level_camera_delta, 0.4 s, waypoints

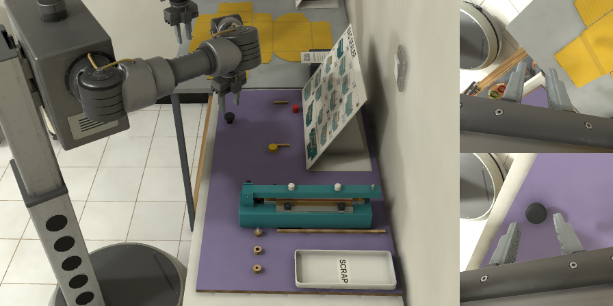R -62 1088 1506, -4 100 5, 75 0 66, 48. L -216 988 1783, 0 100 0, 82 0 57, 28. Base. Camera 1973, -4 65 76, 100 6 0

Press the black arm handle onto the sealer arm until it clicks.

R500504500500500500500 L500500500499499500500 B500500500
